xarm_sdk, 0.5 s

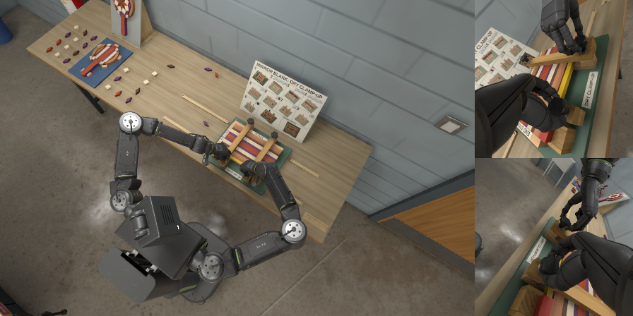R 506 -74 107, 0 -2 -100, 8 100 -2, 28, tips 10 19 104, 20 59 105, 5 59 104, -8 34 53, -18 33 48. L 504 78 107, -1 1 -100, -77 64 2, 28, tips 13 -20 104, 20 -61 105, 5 -60 105, -8 -33 53, -18 -33 48. Base. Camera 107 -295 1355, 32 23 -92, 57 -82 0
right.set_servo_cartesian([505.9, -74.0, 107.3, -179.1, 0.1, 175.7])
right.set_gripper_position(290)
right.move_thumb(10.5, 19.1, 103.8)
right.move_index(20.4, 59.5, 105.0)
right.move_middle(4.9, 59.0, 104.4)
right.move_ring(-8.2, 33.6, 53.0)
right.move_little(-17.7, 33.1, 48.2)
left.set_servo_cartesian([503.9, 77.5, 107.1, 179.0, 0.2, -129.5])
left.set_gripper_position(293)
left.move_thumb(12.6, -20.2, 103.9)
left.move_index(20.5, -61.1, 105.3)
left.move_middle(5.0, -60.1, 105.1)
left.move_ring(-8.1, -33.4, 53.4)
left.move_little(-17.6, -33.1, 48.4)
base.move(0.0, 0.0, 0.0)

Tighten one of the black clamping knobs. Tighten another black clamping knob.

right.set_servo_cartesian([504.8, -73.6, 108.0, -179.5, 0.1, 122.4])
right.set_gripper_position(131)
right.move_thumb(15.8, 40.8, 97.6)
right.move_index(18.7, 47.6, 102.1)
right.move_middle(4.8, 49.3, 101.2)
right.move_ring(-8.2, 33.6, 49.9)
right.move_little(-17.5, 33.1, 44.9)
left.set_servo_cartesian([505.5, 77.3, 107.6, 179.9, 0.1, -182.8])
left.set_gripper_position(135)
left.move_thumb(14.4, -42.2, 97.2)
left.move_index(18.7, -48.0, 102.3)
left.move_middle(5.0, -46.8, 101.0)
left.move_ring(-8.1, -33.3, 49.3)
left.move_little(-17.2, -33.2, 45.0)
